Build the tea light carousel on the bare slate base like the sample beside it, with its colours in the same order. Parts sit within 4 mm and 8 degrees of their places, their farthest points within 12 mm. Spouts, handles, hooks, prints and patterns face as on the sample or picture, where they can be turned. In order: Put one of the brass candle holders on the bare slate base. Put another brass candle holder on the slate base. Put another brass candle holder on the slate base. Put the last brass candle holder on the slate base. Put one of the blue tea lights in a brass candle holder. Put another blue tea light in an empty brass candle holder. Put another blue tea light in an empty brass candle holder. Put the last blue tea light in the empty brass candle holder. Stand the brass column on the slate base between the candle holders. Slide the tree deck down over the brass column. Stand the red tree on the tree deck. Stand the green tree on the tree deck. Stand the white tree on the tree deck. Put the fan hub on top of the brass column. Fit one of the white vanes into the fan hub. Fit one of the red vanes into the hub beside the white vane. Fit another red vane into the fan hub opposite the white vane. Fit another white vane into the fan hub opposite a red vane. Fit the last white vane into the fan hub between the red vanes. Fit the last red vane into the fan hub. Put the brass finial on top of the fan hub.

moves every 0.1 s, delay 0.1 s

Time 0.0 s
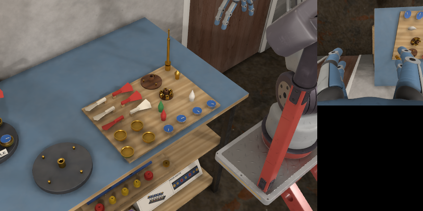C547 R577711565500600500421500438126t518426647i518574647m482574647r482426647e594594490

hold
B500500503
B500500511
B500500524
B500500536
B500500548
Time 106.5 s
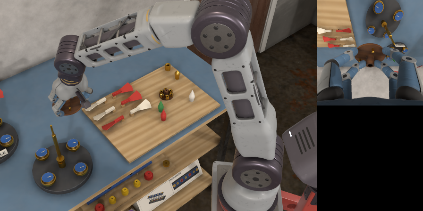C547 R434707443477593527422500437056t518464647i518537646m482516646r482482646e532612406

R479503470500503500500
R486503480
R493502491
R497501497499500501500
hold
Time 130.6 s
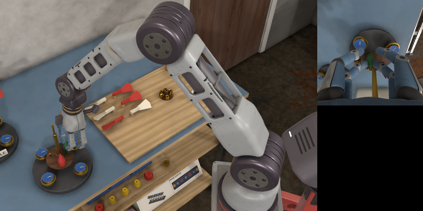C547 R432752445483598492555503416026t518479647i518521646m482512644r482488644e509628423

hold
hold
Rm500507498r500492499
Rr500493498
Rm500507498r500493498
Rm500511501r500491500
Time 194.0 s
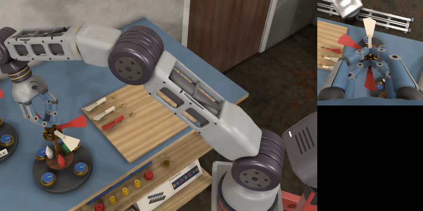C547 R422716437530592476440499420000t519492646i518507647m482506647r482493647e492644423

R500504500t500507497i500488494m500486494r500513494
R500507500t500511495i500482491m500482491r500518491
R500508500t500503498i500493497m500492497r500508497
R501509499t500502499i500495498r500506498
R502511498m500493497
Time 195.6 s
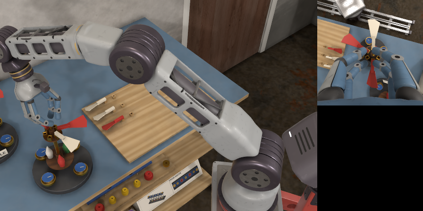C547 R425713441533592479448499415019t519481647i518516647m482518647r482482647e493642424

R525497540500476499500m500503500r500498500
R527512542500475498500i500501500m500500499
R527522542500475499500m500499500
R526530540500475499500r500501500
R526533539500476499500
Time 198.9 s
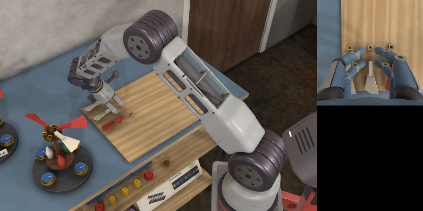C547 R463767502535589528562500422021t519481647i518519647m482516646r482483646e500647445

Rm500484493r500516493
Rm500485492r500515492
Rr500515492
Rm500485493
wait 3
R500493500
R499486499
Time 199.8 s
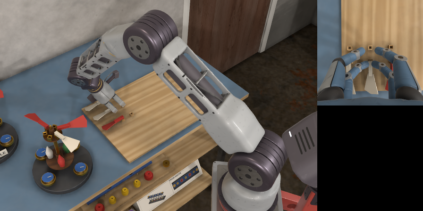C547 R463767502535589528562500422021t519481647i518519647m482510643r482489643e500647445

R497477495
R494471491500501500500
R491461485499502501500
R488456480499503501500
R485453476499503501500
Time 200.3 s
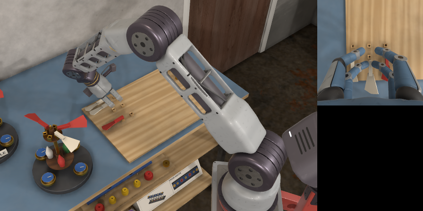C547 R460752497534590527561501421021t519481647i518519647m482510643r482490643e504638439

R483454473499503500500
R481456470499503501500
R479459467499504501500
R478463464499504501500
R476466463499504501500
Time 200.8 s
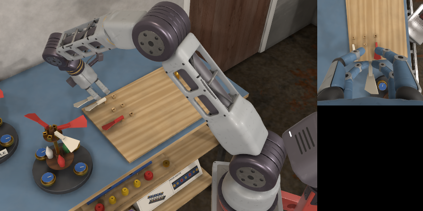C547 R451729482534591524556501417021t519481647i518519647m482510643r482490643e506631428

R475469461499504501500
R474471460499505501500
R474472458499505501500
R474473458499504501500
R474474458499504501500
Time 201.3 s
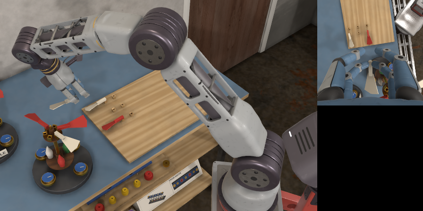C547 R438714461534592520550501413021t519481647i518519647m482510643r482490643e503631419

R473477458499505502500
R472482456499505502500
R473490456498505502500
R478508465498505502500
R486525478499505501500
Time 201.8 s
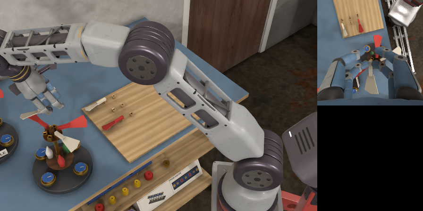C547 R425705439533593516543500410021t519481647i518519647m482510643r482490643e496636412

R492529488
R496522494500502501500
R499510498
R500504500
hold
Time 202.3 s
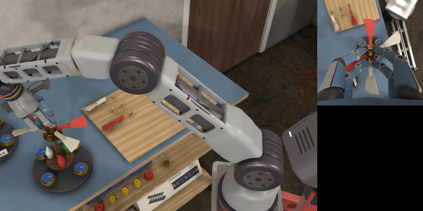C547 R422715434532594514539501408021t519481647i518519647m482510643r482490643e493638411

hold
R501505501498501501500
R501511501497502501500
R501512501
R500511500499500500500
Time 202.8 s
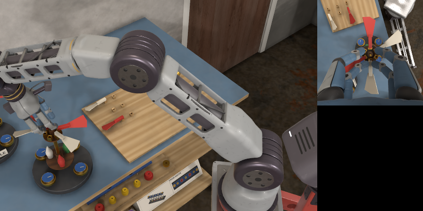C547 R422719434531594511537498407021t519481647i518519647m482510643r482490643e493639412

R500510499
R499510499
hold
R500504500
hold
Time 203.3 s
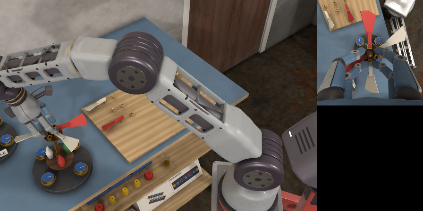C547 R422722434531594511537498407021t519481647i518519647m482510643r482490643e493639412

hold
hold
Rm500508499r500492499
Rm500507498r500493498
Rm500507498r500493498
Rm500506501r500494501
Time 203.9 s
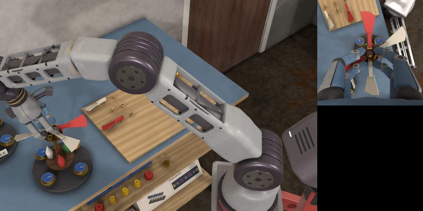C547 R422722434531594511537498407021t519481647i518519647m482516641r482484641e493640412

Rm500501502r500499502
hold
Rm500498501r500502501
Rm500498501r500502501
hold
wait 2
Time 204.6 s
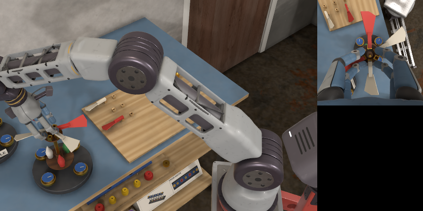C547 R422722434531594511537498407021t519481647i518519647m482516644r482484643e493640412

R499495500501500499500
R499489500502500497500
R499486500503500496500m500499501r500501501
R500488500502500496500m500499502r500501502
R500493500501500498500r500501502
Rm500499501r500501502
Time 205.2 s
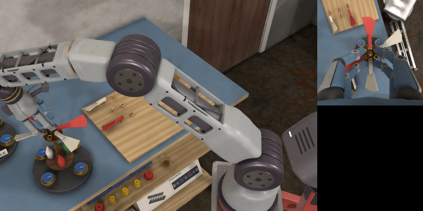C547 R422717434536592513537499407021t519481647i518519647m482516646r482484645e491641411

hold
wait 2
Rt500503500i500496500m500498500r500503500
Rt500505500i500494500m500496500r500505500
Rt500505500
Rt500505500i500494500m500496500r500505500
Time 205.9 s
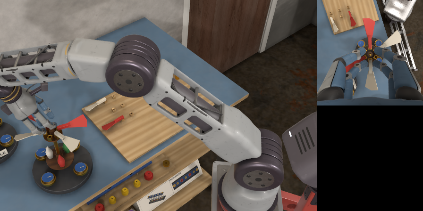C547 R422717434536592514537499407014t519485647i518515647m482513646r482488647e491641411

Rt500505500i500494500m500496500r500505500
Rt500505500i500494500m500496500r500505500
Rt500505500i500494499m500496500r500505500
Rt500505500i500495499m500496500
R500501500t500501499i500498499m500499499r500502499
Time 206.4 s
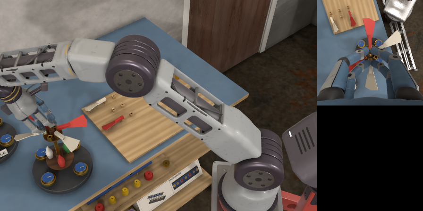C547 R422717434536592514537499407000t519492647i518507647m482508647r482494647e491641411

R500504500t500508496i500487494m500487494r500514493
R501506500t500512494i500482491m500482491r500519490
R501508500t500514494i500480490m500480490r500520489
R501509500t500506498i500491496m500490496r500510496
R501511501t500502499i500496499m500496499r500504499
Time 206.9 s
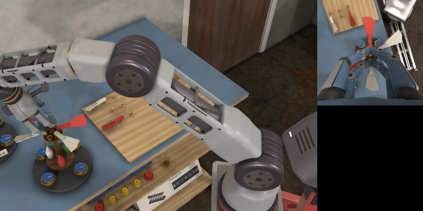C547 R422719434536592514538499407000t519494646i518505646m482507646r482496646e491641411

R501509501t500501499
Ri500496498r500503498
Rm500497499r500503499
Rr500503499
Rr500503499
R502506501m500498499r500502499
R502499500t500499499i500501499m500502500r500497500
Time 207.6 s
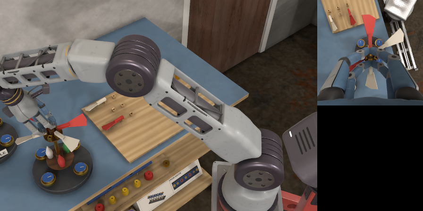C547 R422720434535593513538499407000t519492646i518505646m482507645r482496645e491641411

R501490503t500492500i500509501m500510502r500488502
R495482515501499499500t500488501i500514501m500514502r500483502
R488479529501498499500t500489501i500513501m500512501
R485486543500497499500t500494500r500492500
R487492550500496499500t500499500i500503500m500502500r500498500
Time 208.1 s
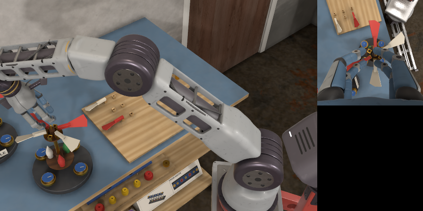C547 R419713442536592515539500408021t519481647i518518647m482520647r482480647e488646416

R497503554501495499500
R508514552501495499500m500499500r500501500
R519522549501495499500
R524526545501496499500m500499500r500501500
R527528542501496499500m500499500r500501500
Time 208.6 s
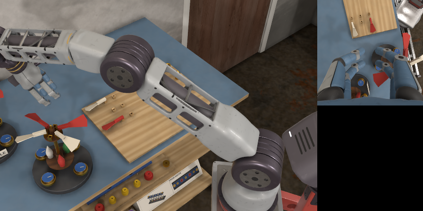C547 R422718468536591518547499411023t519481647i518520647m482521647r482479646e488650427

R529531540501496500500
R530532539500495500500i500499500m500499500r500501500
R530530538500495499500
R530531539501496499500
R530531538501496499500
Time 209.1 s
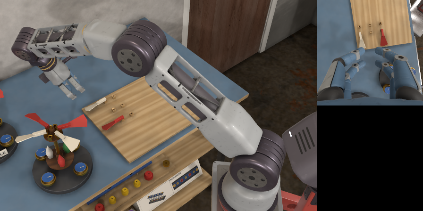C547 R436734489536591521553499415022t519481647i518519647m482520647r482480646e495647437

R530531538501496500500
R528532538501496500500
R526530536501496500500
R523529532501495499500
R516523523501495499500
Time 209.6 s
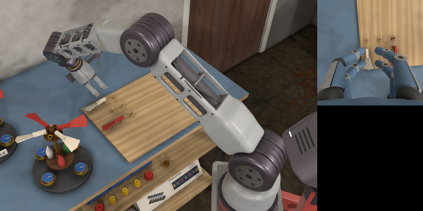C547 R450749508535590525559500419022t519481647i518519647m482519647r482481646e499650447

R508517514501496499500
R503508507
R501503502500499500500
R500500500
hold
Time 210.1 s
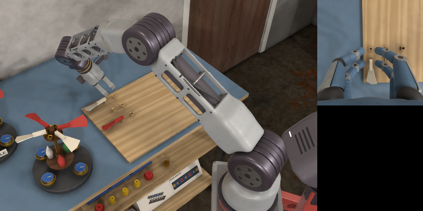C547 R454756514535590527562500422022t519481647i518519647m482519647r482481646e499651449

hold
R500506499
R501513499
R501520500
R501523500
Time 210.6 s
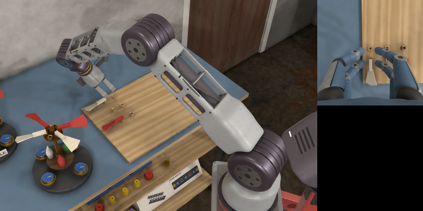C547 R454760513535590527562500422022t519481647i518519647m482519647r482481646e498653450

R500521500
R500515500
R499508500
hold
R500500500
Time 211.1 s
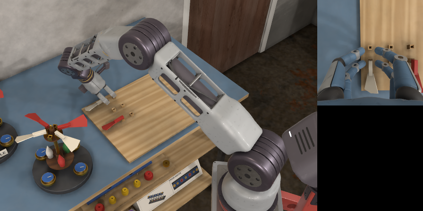C547 R454767513535590527562500422022t519481647i518519647m482519647r482481646e496657451

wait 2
Rm500486496r500514496
Rm500484494r500516494
Rm500484494r500516494
Rm500485493r500515493
Rm500485493r500515493
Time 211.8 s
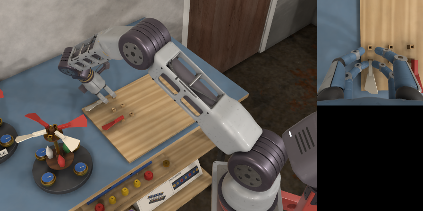C547 R454767513535590527562500422022t519481647i518519647m482510644r482490644e496657451

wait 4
R500494500
R499487499501501500500
R497479493500507500500
R494476486500513500500
R490471476500522501500
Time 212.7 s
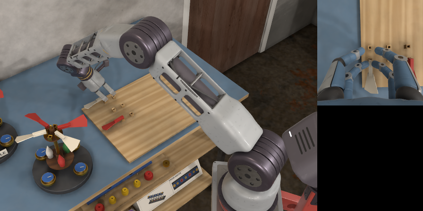C547 R453761512536590525557500418022t519481647i518519647m482510644r482490644e496654449

R486467469500529501500
R484465463499534500500
R483467461498535500500
R483469459499535501500
R483471458499535501500
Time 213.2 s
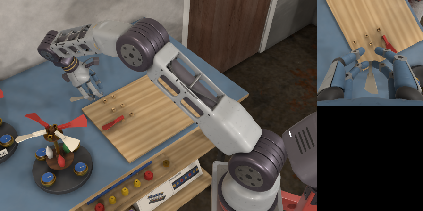C547 R446744494543590503509499400022t519481647i518519647m482510644r482490644e494653445

R483472457499535501500
R483473458499536500500
R483473457499536501500
R482473456500535501500
R483473456500535501500
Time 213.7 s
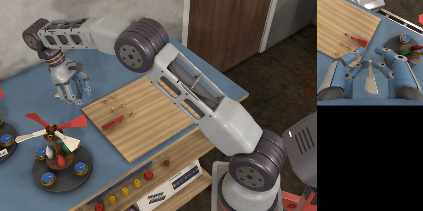C547 R437730471535591478449499414022t519481647i518519647m482510644r482490644e495648440

R483474456500536501500
R484475457499537501500
R484476457500537501500
R486480461500537501500
R488483464500536501500
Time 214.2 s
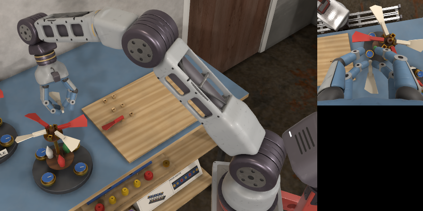C547 R428717449515591462408498460022t519481647i518519647m482510644r482490644e503636431

R491492473500534501500
R494499481500530501500
R497503490500522500500
R498503494500514500500
R499502498500507500500
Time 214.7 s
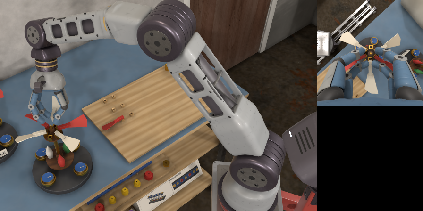C547 R424715438494592460400498509022t519481647i518519647m482510644r482490644e510628425

hold
hold
hold
R500503500503500499500
R500506500504500499500
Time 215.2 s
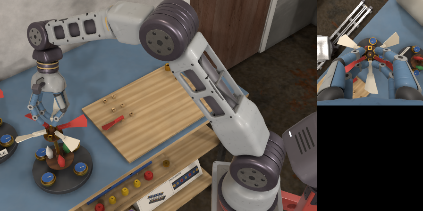C547 R424715438493592462401498513022t519481647i518519647m482510644r482490644e510627425

R500509499504500498500
R500510501503500498500
R499510500
R500509500
R500508499
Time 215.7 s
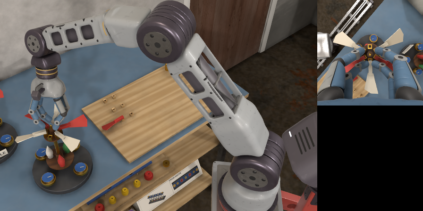C547 R424720438495594466401499514022t519481647i518519647m482510644r482490644e509628424

R500508500
hold
R500504500
hold
hold
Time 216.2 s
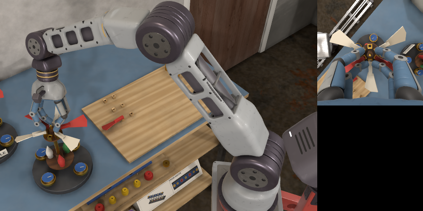C547 R424722438495594466401499514022t519481647i518519647m482510644r482490643e508628425

R500501499
R500500499
hold
R500500500
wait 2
Rm500508500r500492499
Rm500507498r500493498
